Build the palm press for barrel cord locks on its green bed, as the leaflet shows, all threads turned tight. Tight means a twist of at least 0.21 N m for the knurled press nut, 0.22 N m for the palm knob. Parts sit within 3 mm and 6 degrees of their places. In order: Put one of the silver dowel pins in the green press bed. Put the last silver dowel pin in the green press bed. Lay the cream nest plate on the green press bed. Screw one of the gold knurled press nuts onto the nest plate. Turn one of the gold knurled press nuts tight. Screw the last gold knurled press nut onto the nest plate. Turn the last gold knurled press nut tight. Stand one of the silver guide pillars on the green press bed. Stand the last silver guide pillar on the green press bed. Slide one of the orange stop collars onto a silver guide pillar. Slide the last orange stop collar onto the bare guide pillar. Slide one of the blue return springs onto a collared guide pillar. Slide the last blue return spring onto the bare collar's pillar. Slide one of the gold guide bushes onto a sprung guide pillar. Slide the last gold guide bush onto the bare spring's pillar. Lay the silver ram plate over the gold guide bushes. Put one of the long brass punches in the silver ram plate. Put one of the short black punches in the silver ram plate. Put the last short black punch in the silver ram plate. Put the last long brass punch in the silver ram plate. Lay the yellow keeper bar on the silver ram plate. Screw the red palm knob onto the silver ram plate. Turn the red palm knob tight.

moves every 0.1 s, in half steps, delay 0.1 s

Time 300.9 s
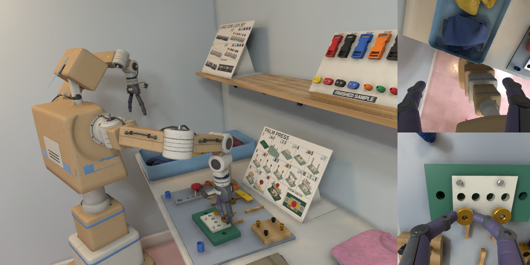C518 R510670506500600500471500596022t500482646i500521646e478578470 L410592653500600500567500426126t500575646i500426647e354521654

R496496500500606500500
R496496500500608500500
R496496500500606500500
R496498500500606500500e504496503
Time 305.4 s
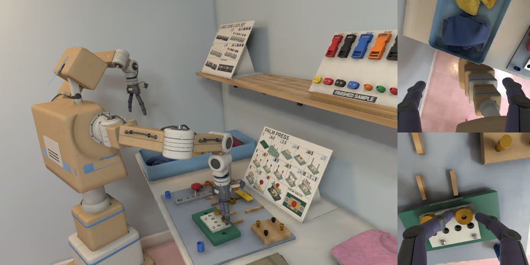C518 R510669506500600500526500403038t500473646i500527646e478577470 L410592653500600500567500426126t500575646i500426647e355521655

R498496500500428498500
hold
R496496500500496500500
hold
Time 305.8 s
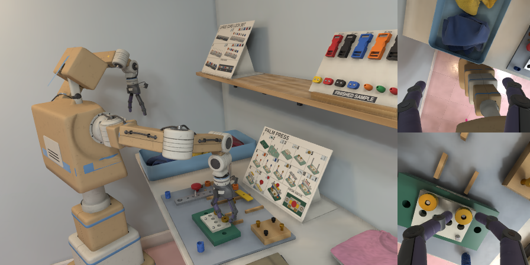C518 R510669506500600500570500429038t500473646i500527646e478578470 L410592653500600500567500426126t500575646i500426647e355521655

Rt500505500i500496500
hold
Rt500505500i500496500
R498496498500504500500t500505500i500496500
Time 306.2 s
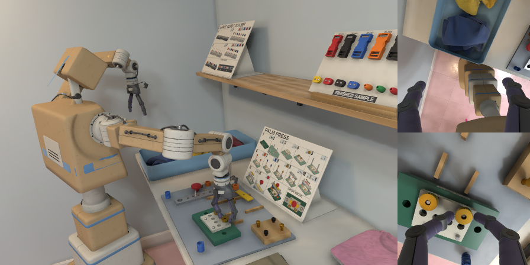C518 R510669506500600500570500429032t500476646i500524646e478578470 L410592653500600500567500426126t500575646i500426647e355521655

R498496498500514500500t500505500i500496500
R496498499500552500500t500501500i500496501
R498498500500590500500t500502499i500500501
R498498500500610498500t500507497i500492497
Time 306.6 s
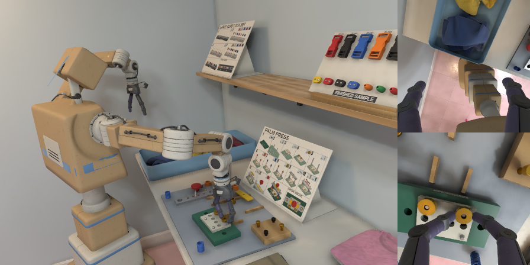C518 R510669506500600500550500414026t500479647i500521647e478578470 L410592654500600500567500426126t500575646i500426647e355521655

R498496500500614498500t500514495i500484493
R498496500500614500500t500517493i500478490
R498496500500616500500i500479491
R496496500500616500500e505494505 Le503502496
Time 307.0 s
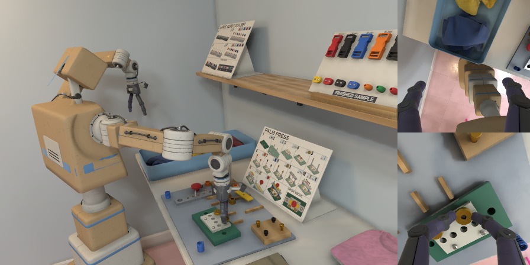C518 R510669506500600500472500404023t500480646i500519646e478578469 L410592653500600500567500426126t500575646i500426647e355521655

R496496499500616500500t500516494
R498494498500616500500
R496494499500618500500
R496496500500616500500
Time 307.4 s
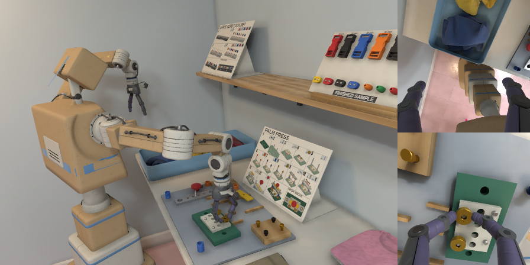C518 R510669506500600500415500447022t500481646i500520646e478578469 L410592653500600500567500426126t500575646i500426647e354521655

R496496500500614500500
R496494500500614500500
R496496500500616500500
R498496500500616500500
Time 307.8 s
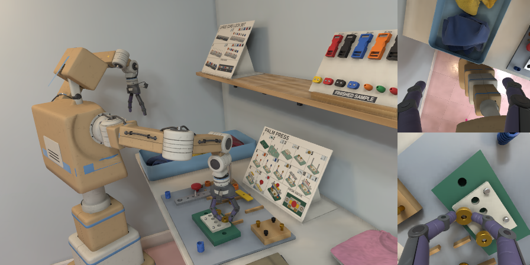C518 R510669506500600500404500526022t500480646i500519646e478578469 L410592653500600500567500426126t500575646i500426647e354521655

R498494500500614500500
R498494500500616500500
R498496500500616500500
R498496500500616500500
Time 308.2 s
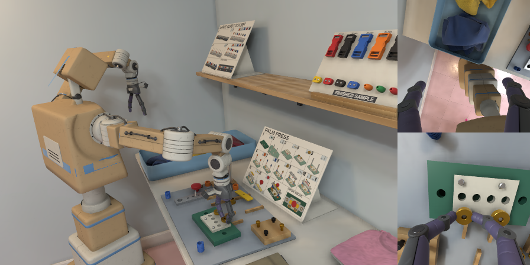C518 R510669506500600500455500589022t500481646i500520646e478579470 L410592653500600500567500426126t500575646i500426647e354521655

R496494500500616500500e504494501
R498496500502616500500
R498496500502614500500
R498494500500614500500
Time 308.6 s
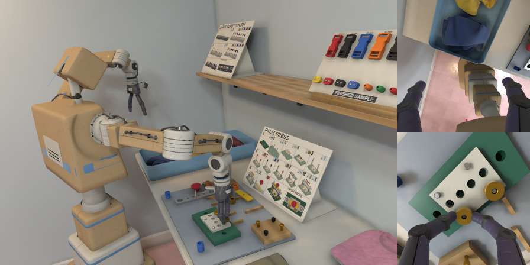C518 R510670506500600500536500593022t500481646i500520646e478578470 L410592653500600500567500426126t500575646i500426647e354521655

R498496500500614500500
R498496500500616500500
R498494500500616498500
R498496500500616498500
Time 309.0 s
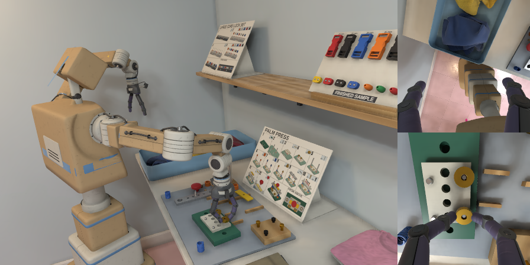C518 R510670506499600500596501527022t500481646i500520646e478579470 L410592654500600500567500426126t500575646i500426647e355521655

R498496500500608500500
R498496498500568500500
R498494500500526500500
hold
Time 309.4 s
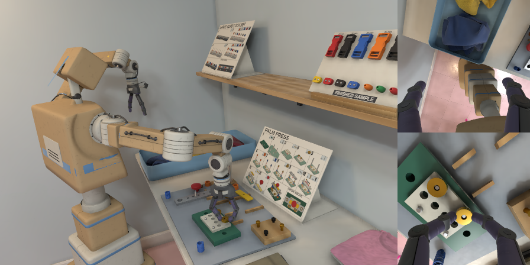C518 R510670506500600500594500467022t500481646i500520646e478579470 L410592654500600500567500426126t500575646i500426647e355521655

hold
R498496498t500510497i500486495
R498496498500498498500t500503499i500495499
R498496498500496498500t500499500i500501500
R498496500500486500500t500497500i500503500
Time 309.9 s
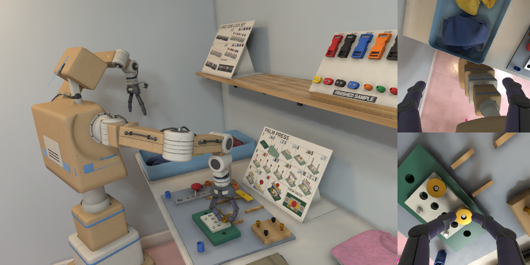C518 R510670506500600500594500467023t500480646i500520646e478579470 L410592654500600500567500426126t500575646i500426647e354521655

R498496500500448500500t500496500i500505500
R496496500500410500500t500495500i500506500
R496496499500390500500t500496500i500504500
R496496500500384500500
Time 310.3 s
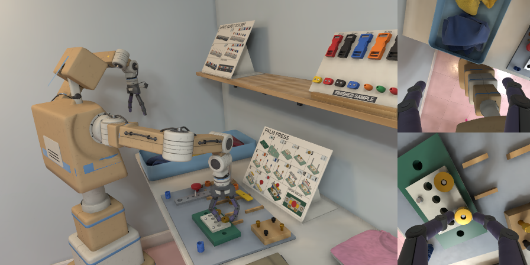C518 R510669506500600500600500491030t500476646i500523646e478579469 L410592653500600500567500426126t500575646i500426647e355521655

R498496500500386500500
R498496500500384500500
R498496500500386500500
R496496500500386500500
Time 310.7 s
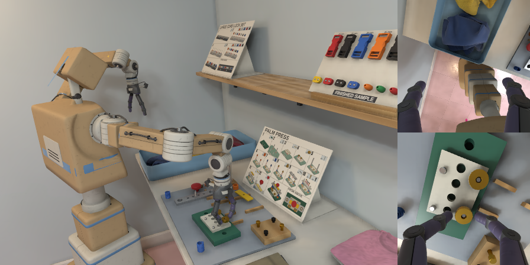C518 R510669506500600500574500567037t500473646i500526646e478579470 L410592653500600500567500426126t500575646i500426647e355521655

R496496500500386498500
R496496500500384498500
R498496500500386500500
R498496500500386500500
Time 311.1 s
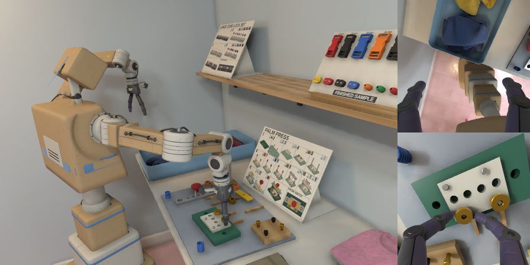C518 R510669506500600500500500600037t500473646i500526646e477579469 L410592653500600500567500426126t500575646i500426647e354521655

R498496500500386500500
R498496500500386498500e505494505 Le508502497
R496496500500386498500
R496496500500384500500
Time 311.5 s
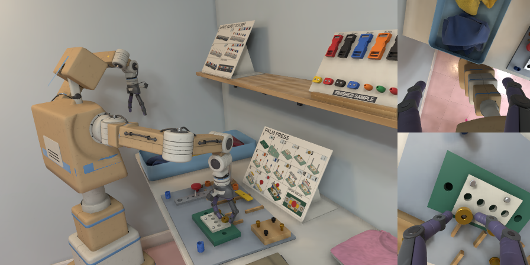C518 R510669506500600500420500561037t500473646i500526646e478579469 L410592653500600500567500426126t500575646i500426647e355521655

R496498499498384500500
R498496500500384500500
R498496500500386500500
R498496500500384500500
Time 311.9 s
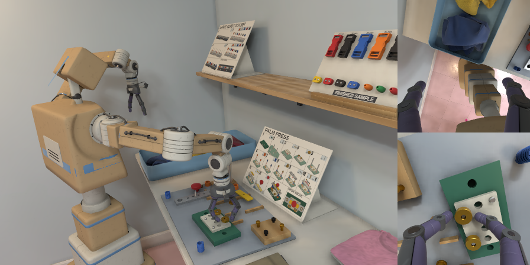C518 R510669506500600500400500493037t500473646i500526646e478579470 L410592653500600500567500426126t500575646i500426647e355521655

R496496500500384498500
R496496500500384498500
R498496498500384500500
R498496500500386500500
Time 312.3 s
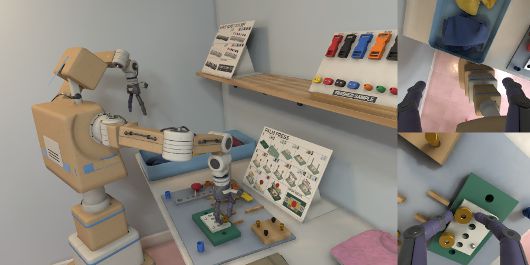C518 R510669506500600500447500415037t500473646i500526646e478579469 L410592653500600500567500426126t500575646i500426647e355521655

R498496500500386500500
R498496500500384500500
R498496500500384500500
R496496500500394500500e504494501
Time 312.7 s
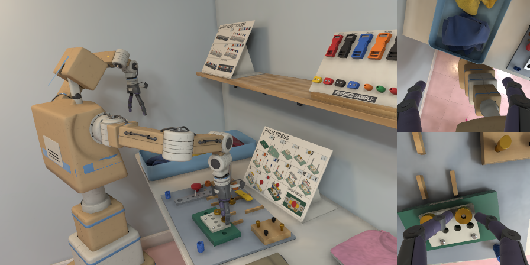C518 R510669506500600500527500404037t500473646i500526646e478579470 L410592653500600500567500426126t500575646i500426647e355521655

R496496500500432500500
R498496500500472500500
hold
hold
